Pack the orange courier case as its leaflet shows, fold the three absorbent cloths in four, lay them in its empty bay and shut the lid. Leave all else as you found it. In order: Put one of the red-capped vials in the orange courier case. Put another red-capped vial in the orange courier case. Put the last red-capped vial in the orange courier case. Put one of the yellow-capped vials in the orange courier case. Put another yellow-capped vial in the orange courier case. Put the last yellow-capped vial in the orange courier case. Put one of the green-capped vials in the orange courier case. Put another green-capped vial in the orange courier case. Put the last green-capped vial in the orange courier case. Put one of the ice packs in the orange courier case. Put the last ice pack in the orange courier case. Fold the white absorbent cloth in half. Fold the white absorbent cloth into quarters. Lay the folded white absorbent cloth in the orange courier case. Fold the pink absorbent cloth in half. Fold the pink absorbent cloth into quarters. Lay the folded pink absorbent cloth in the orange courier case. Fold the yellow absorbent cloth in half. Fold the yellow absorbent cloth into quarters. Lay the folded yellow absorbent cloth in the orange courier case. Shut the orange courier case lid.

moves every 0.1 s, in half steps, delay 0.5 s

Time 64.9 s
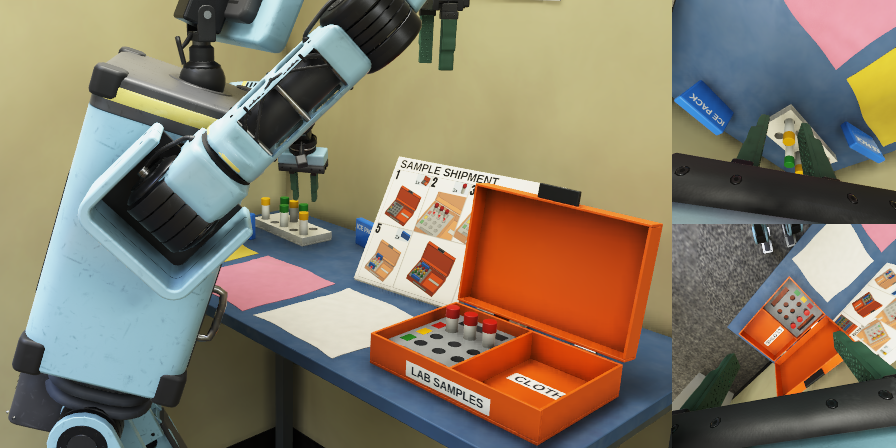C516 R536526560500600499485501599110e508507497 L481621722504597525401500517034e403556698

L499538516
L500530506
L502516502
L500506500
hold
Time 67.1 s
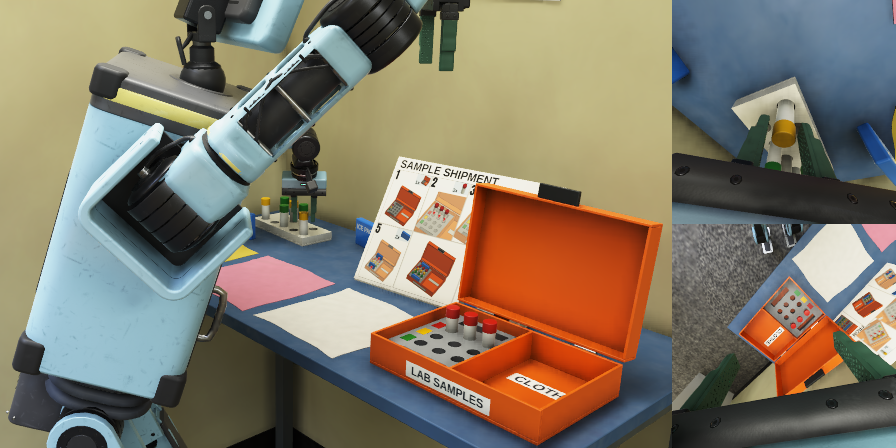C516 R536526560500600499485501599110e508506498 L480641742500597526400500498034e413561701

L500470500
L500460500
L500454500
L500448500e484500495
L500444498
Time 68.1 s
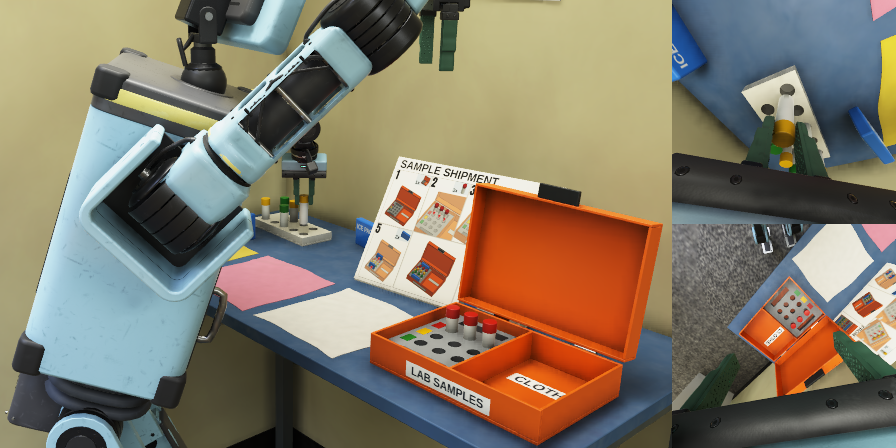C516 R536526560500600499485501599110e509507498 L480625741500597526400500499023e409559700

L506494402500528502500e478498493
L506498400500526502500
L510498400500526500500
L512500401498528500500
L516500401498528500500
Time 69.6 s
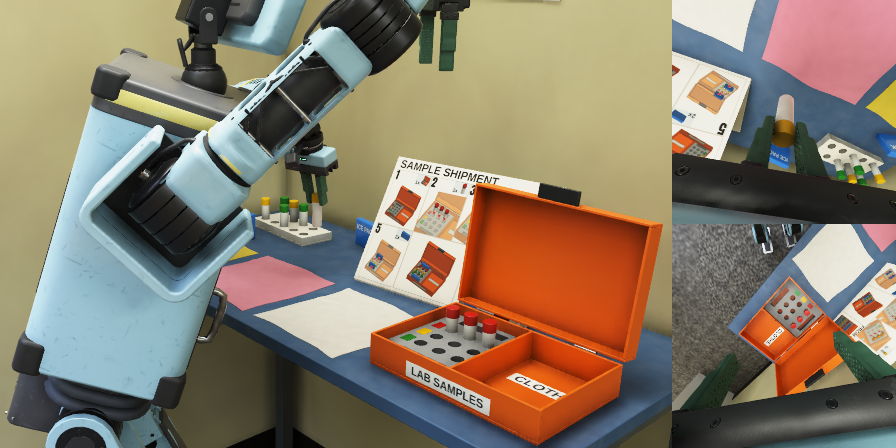C516 R536526560500600499485501599110e508507498 L492612671517597520422500563023e418561702

L551502411498530500500
L551502413500530500500
L549502413500530500500
L551502411500530500500e597512450
L551500413500530500500
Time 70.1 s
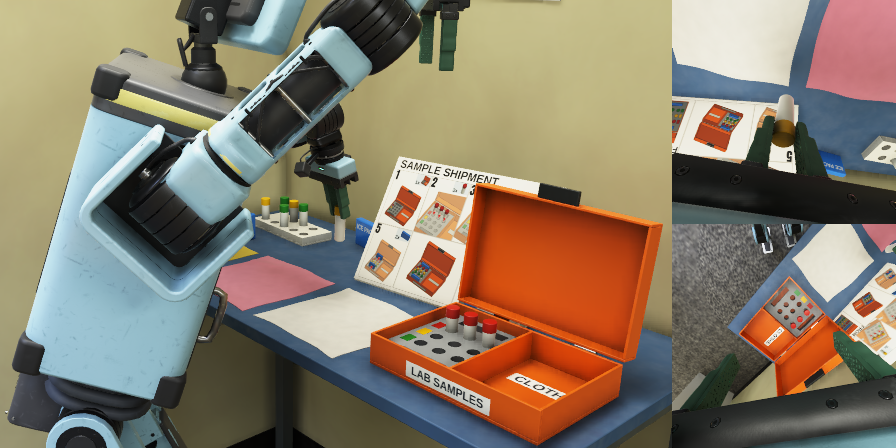C516 R536526560500600499485501599110e508507498 L505612646521597515443500582023e449571700

L551500413498528500500
L553502413498524498500e574486442
L555502415500522498500e570478438
L555498417500518500500e566490432
L555500417498514500500e560498429
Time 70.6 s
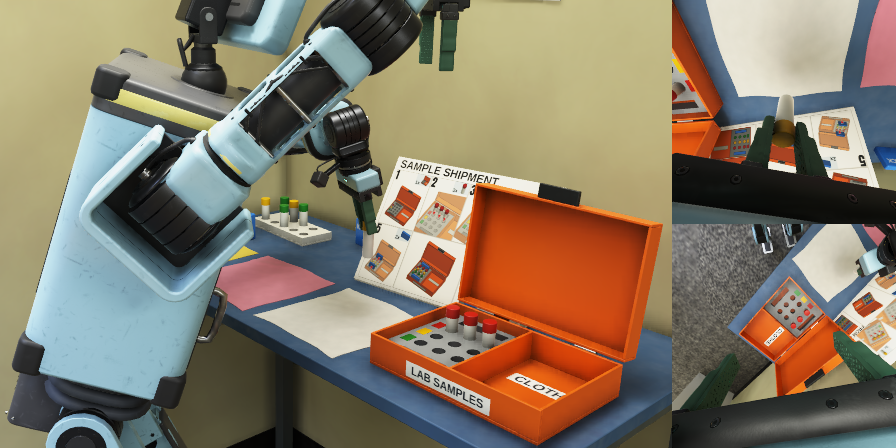C516 R536526560500600499485501599110e508507498 L519613621524597508469499595023e478576686

L557500417498512500500e554498427
L559500419500512500500e549496423
L559502419500512498500
L559502419498512498500
L559500419498512500500
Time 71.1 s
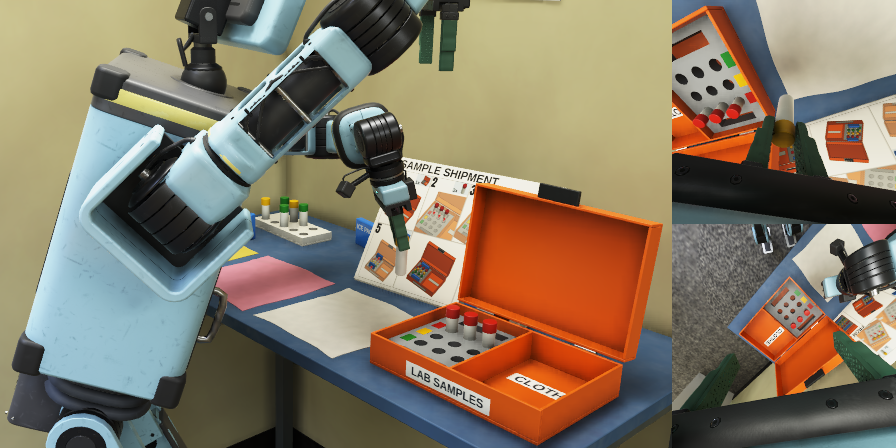C516 R536526560500600499485501599110e509507498 L534613597525597503488500599023e497573668

L557500421498512500500
L550510429500512500500
L544520440500510498500
L530534460498506498500e506508460
L519544479
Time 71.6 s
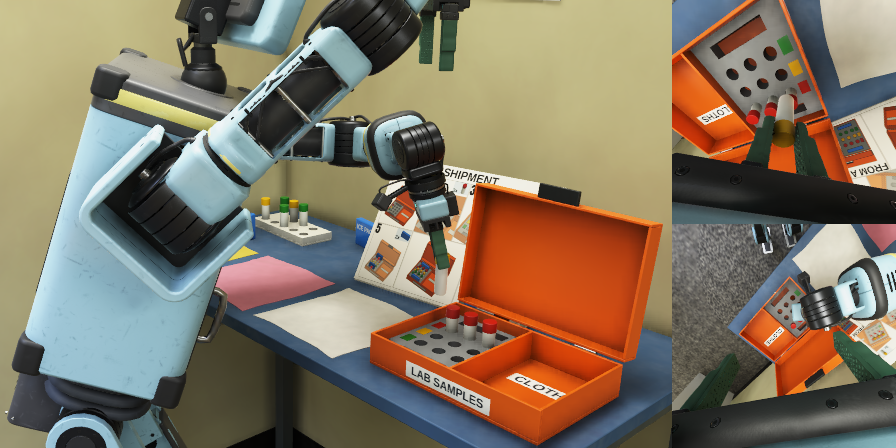C516 R536526560500600499485501599110e508507498 L550613574525597500500500600023e509573645

L508550492e497534490
L502552500
L502544500
L500534500
L498520500
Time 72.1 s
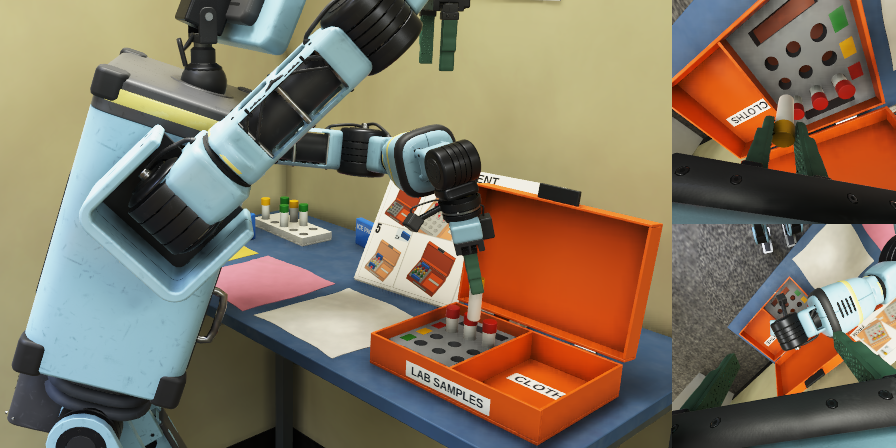C516 R536526560500600499485501599110e508507498 L560620560525597498507500600023e512574630

hold
hold
L498500500
L498504502
L498506502
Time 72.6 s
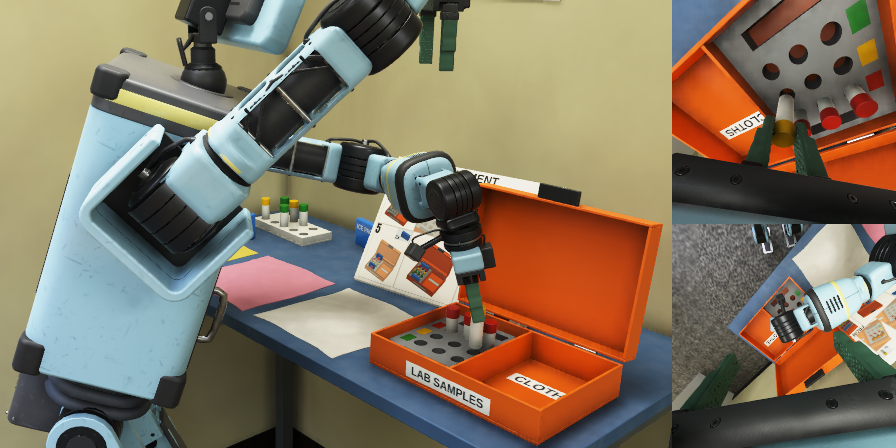C516 R536526560500600499485501599110e508507498 L560631560525597498507501600023e511581629

L498506500
L500506500
L500506500
L500506500
L500508500
L500508500
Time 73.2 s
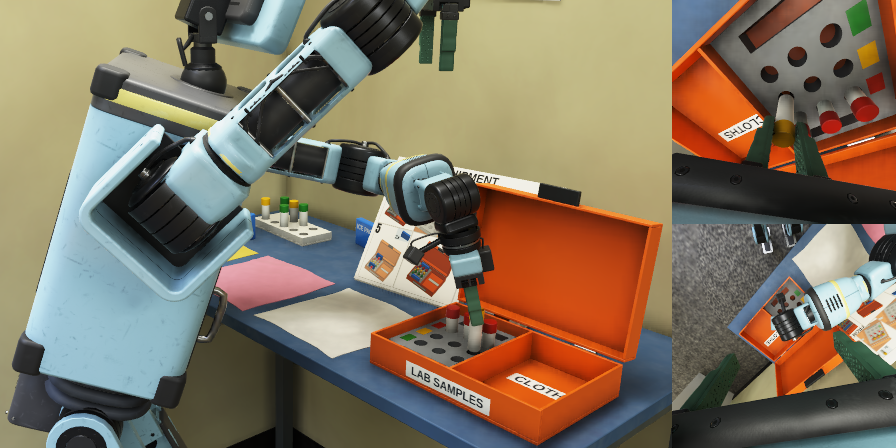C516 R536526560500600499485501599110e508507498 L560632560525597498507501600023e511582630

L500508500
hold
hold
hold
L500506500
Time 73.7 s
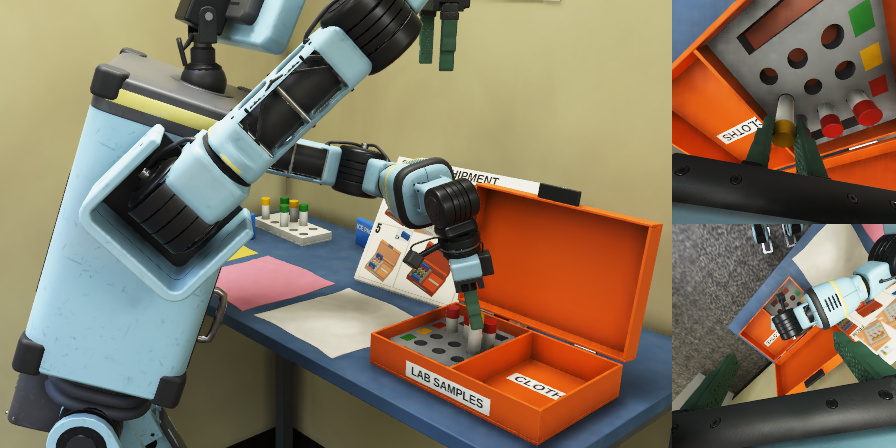C516 R536526560500600499485501599110e508507498 L560634560525597498507501600023e510583630

L500514500
L500518500
L500518500
L500518500
L500516500
L500510500
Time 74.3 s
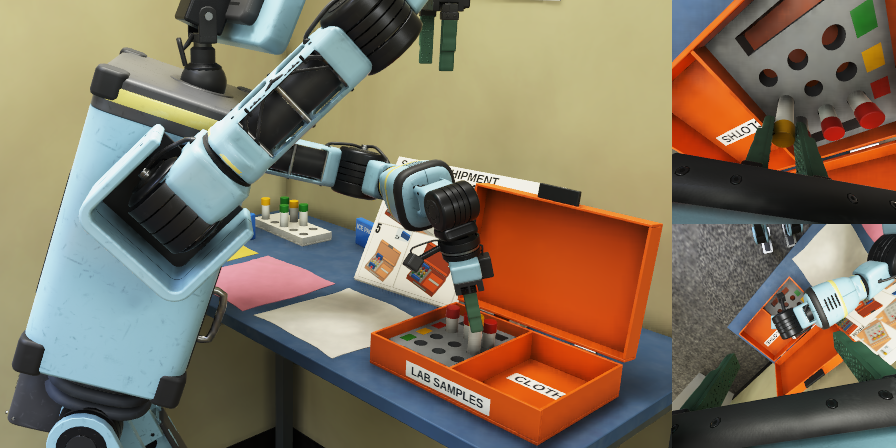C516 R536526560500600499485501599110e508507498 L560636560525597498507501600023e510584630

hold
hold
L500502500500500500510
L500502500500500500508
hold
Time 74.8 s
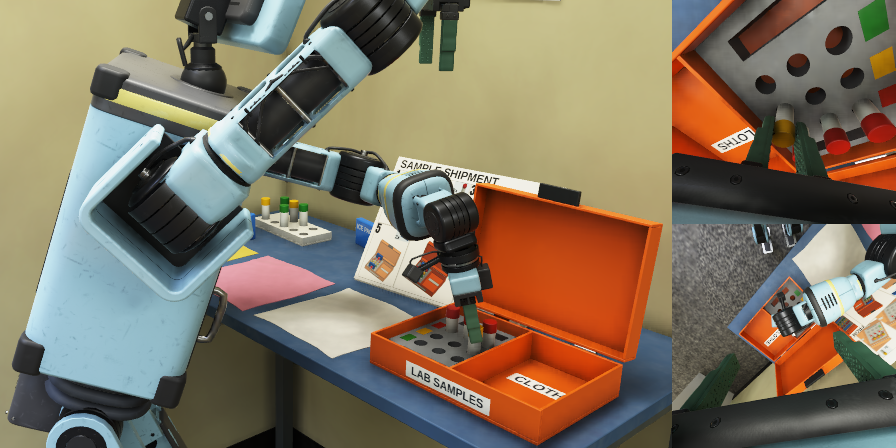C516 R536526560500600499485501599110e508507498 L560640560525597498507501600023e510586629

hold
L500492500
L500480500
L500468500
L500458500
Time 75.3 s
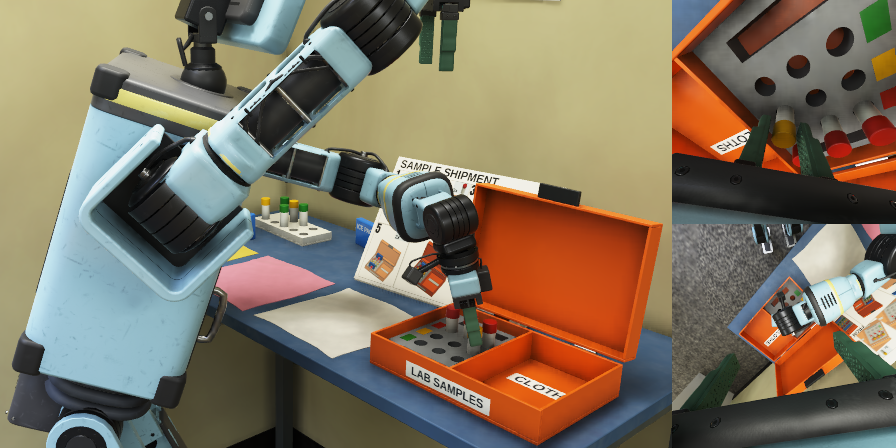C516 R536526560500600499485501599110e508507498 L560640560525597498507501600031e510587629

L500460500
L500468500
L500478500
hold
hold
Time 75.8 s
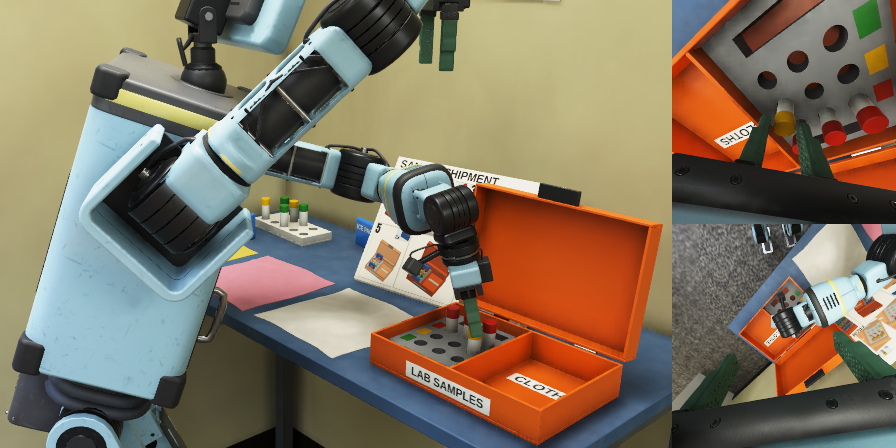C516 R536526560500600499485501599110e508507498 L560634560525597497507501600031e510584630

hold
L491498514500498500500e499492516
L480494529500496500500
L467488548500494500500
L456486562500490500500
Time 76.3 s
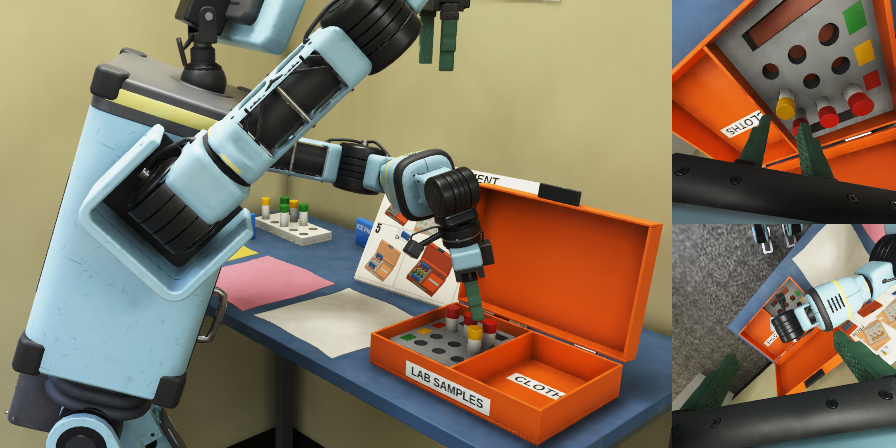C516 R536526560500600499485501599110e508507498 L560629560525597498507501600031e511581630

L450484573502488500500
L443482579502488500500
L441482583500488500500
L441482583500488500500e461492582
L441484583502488502500e457488580
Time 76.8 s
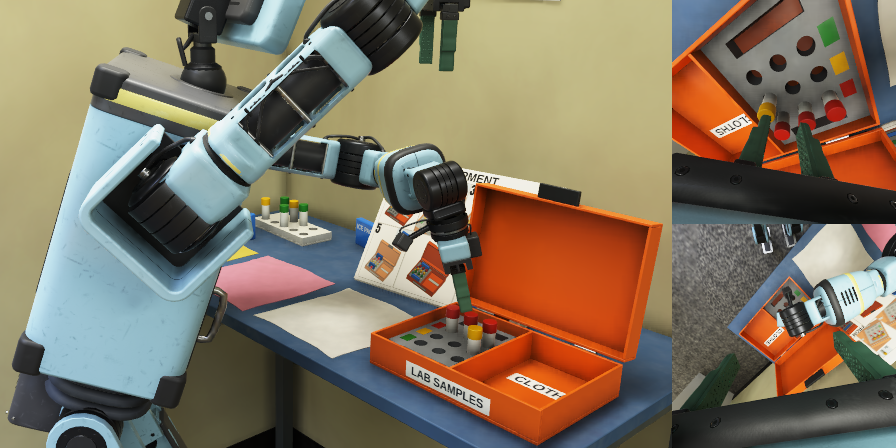C516 R536526560500600499485500599110e508507498 L553627570526597499502501600031e509581641

L443484585502488502500e451490577
L445486585500486500500e443492577
L445490587500486500503
L445490587502482502500
L447492587502476502500
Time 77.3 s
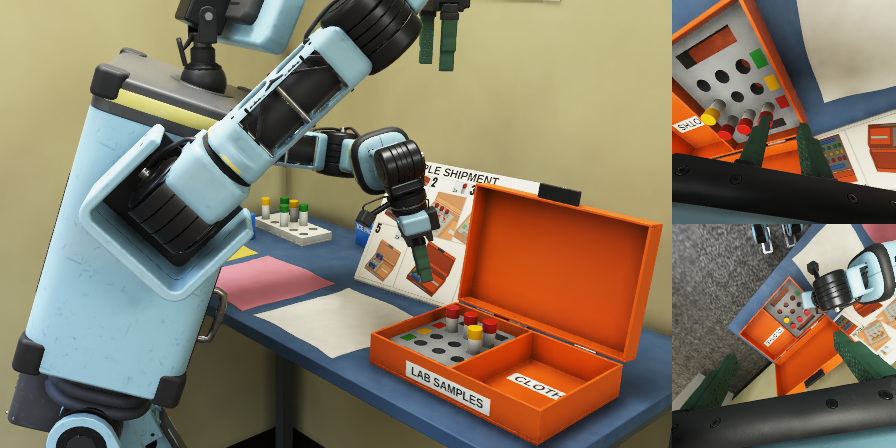C516 R536526560500600499485500599110e508507498 L537622592526597502491500600031e499580663

L449494589500472500500
L449494591500470500500
L449496591500470502500
L451498589500470500500
L451500589500470500500
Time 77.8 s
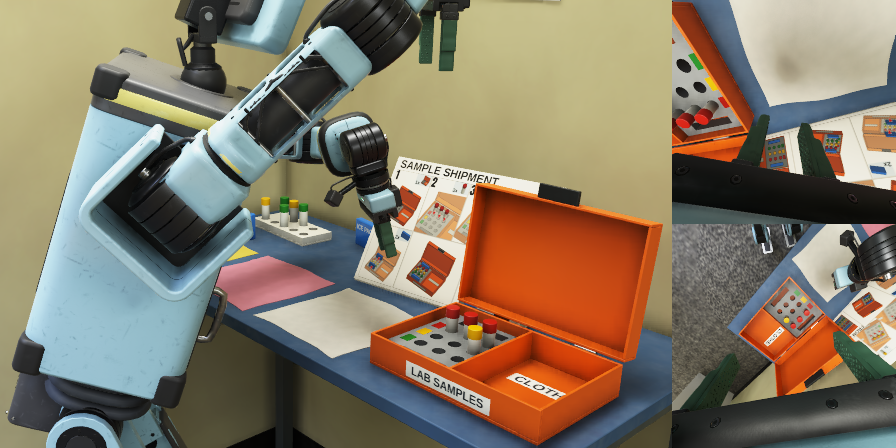C516 R536526560500600500485500599110e508507498 L522618616525597507474500597034e481578684

L451500591500470502500
L451500591502470502500
L453500591502470500500
L453500591500470500500
L453500591500470500500
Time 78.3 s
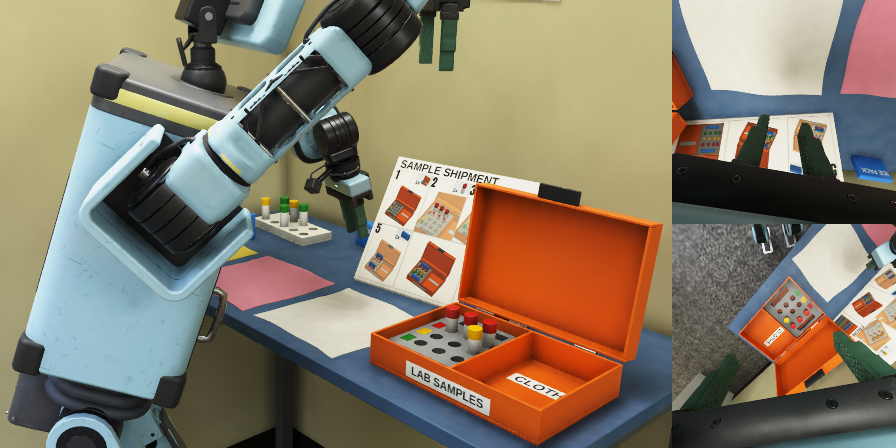C516 R536526560500600500485500599110e508507498 L508618642523597513448501585034e454573698

L456500594500470500500
L458500594500470500500e415474487
L462502594500472500500
L464502596500474500500
L466504596500476500500
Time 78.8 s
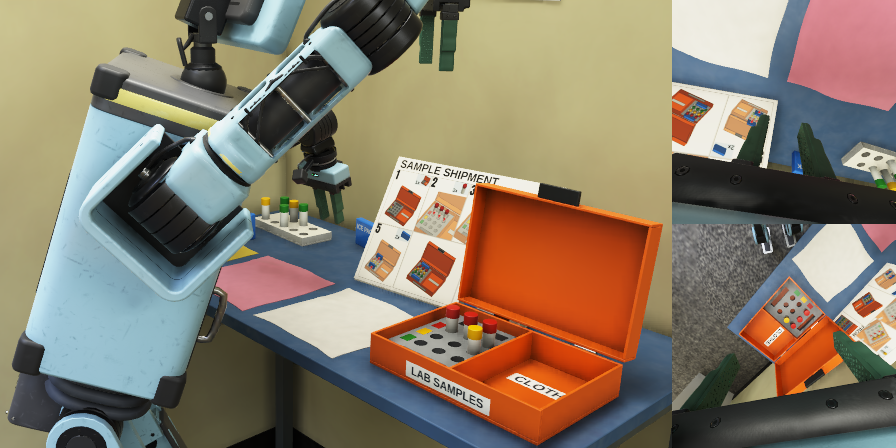C516 R536526560500600499485500599110e508507498 L495618667517597519426500567034e424564702

L472504597500480500500
L476504599500482500500
L478506599502482500500e482498493
L480506599502482500500e492504498
L484504599500482500500e504504502
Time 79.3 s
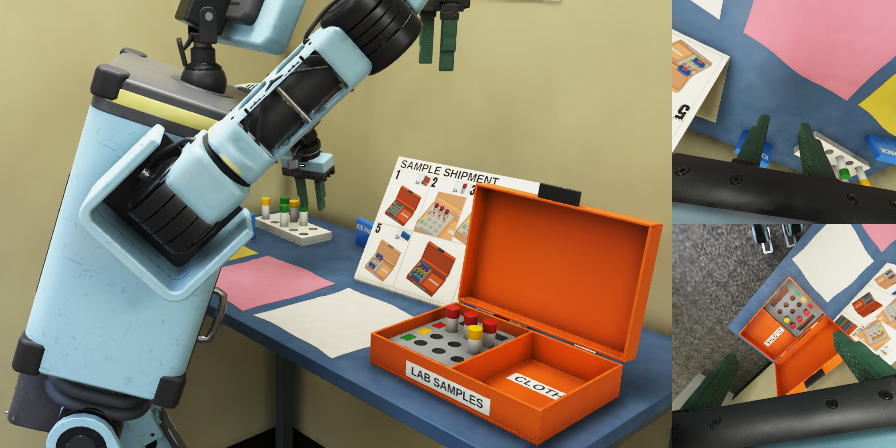C516 R536526560500600499485500599110e508507498 L485618694512597523411500545034e404557698

L484504599500482500500e512504505
L484508597500482500500
L486508597502482500500
L486506599502482500500
L484506599500482500500
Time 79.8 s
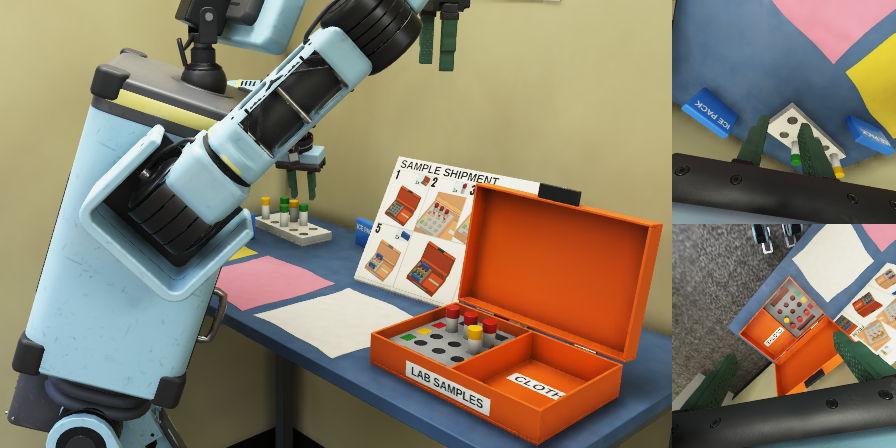C516 R536525560500600500485500599110e508507498 L480619722507597524404500529034e400556697

L486506597500482500500
L488508593502484500500
L489512587502484500500
L492524566502488500500
L496536542502492500500
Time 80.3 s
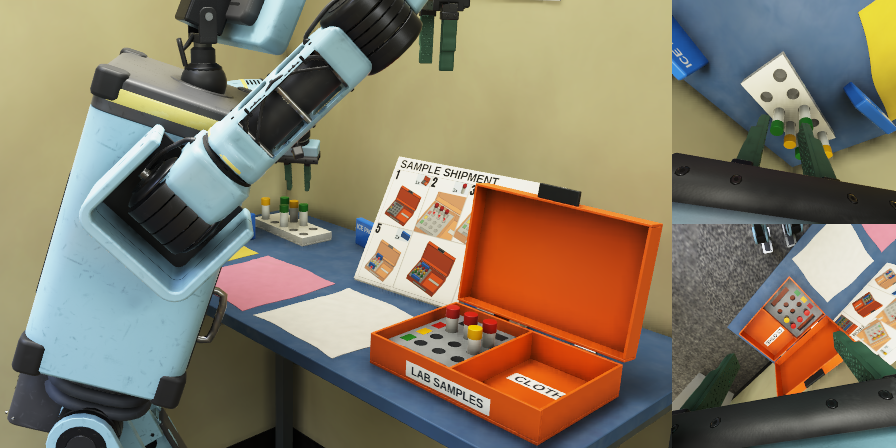C516 R536526560500600499485500599110e508507498 L475621750503597525401500512034e407558699

L499538520
L502532506
L502518500
L500506500
hold
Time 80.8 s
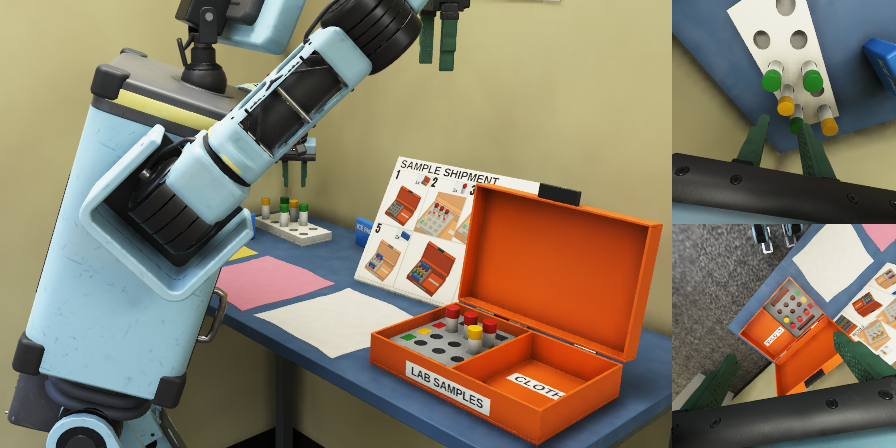C516 R536526560500600499485501599110e508507498 L472627771499597526400500499034e419563702

hold
L500512500
L500526500
L500532500
L500532502500500498500
L498532500
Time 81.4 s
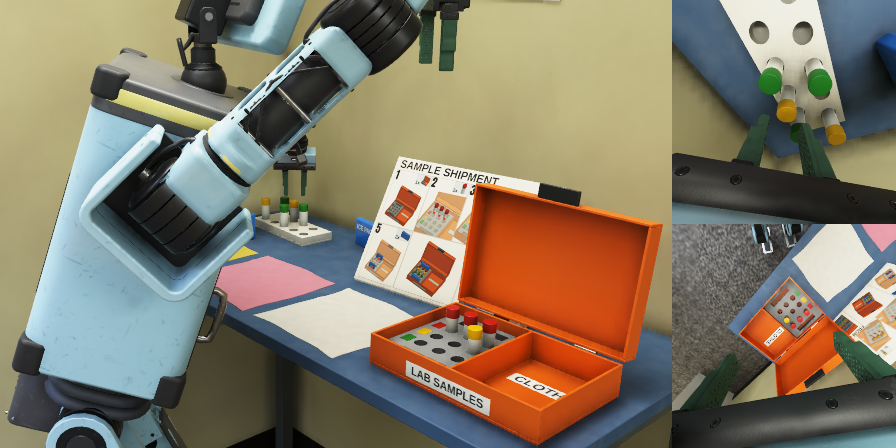C516 R536526560500600499485500599110e508507498 L472631771499597526400499498034e421564702

L500526500
L500514500
hold
hold
hold
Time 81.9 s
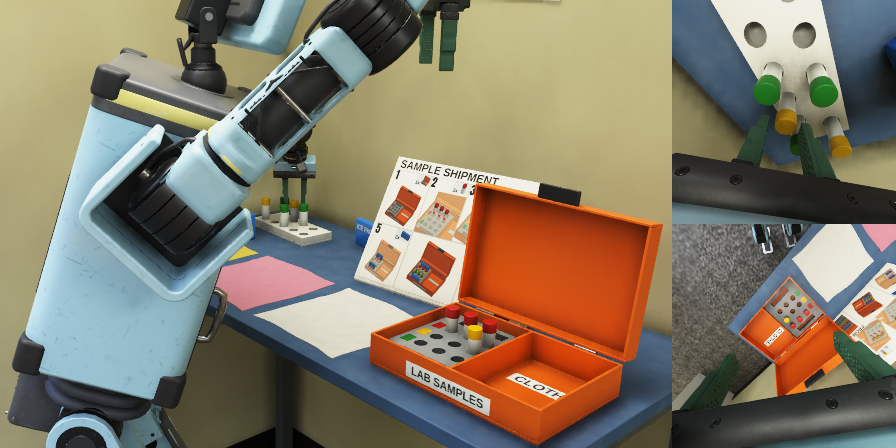C516 R536526560500600499485501599110e508507498 L472639772500597526400500498034e422566702

L500500500500500500479
hold
hold
hold
L500492500
L500478500
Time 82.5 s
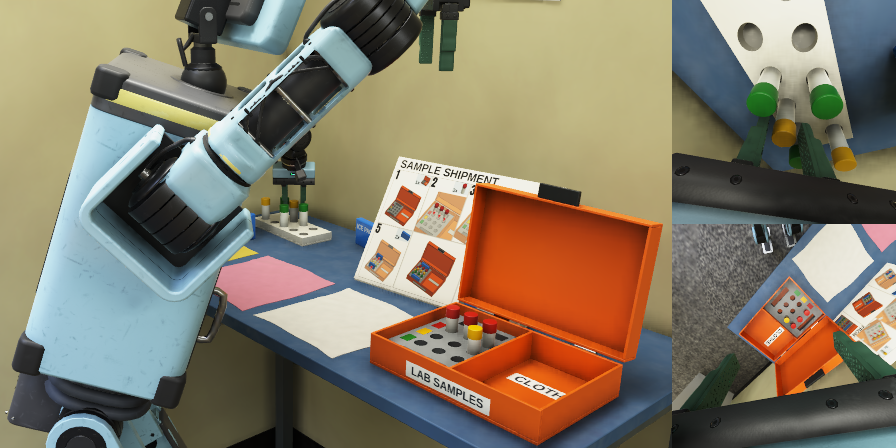C516 R536526560500600499485501599110e508507498 L472641772500597526400500498034e423566702

L500462500
L500454498
L500450498
L500444500
L500434494
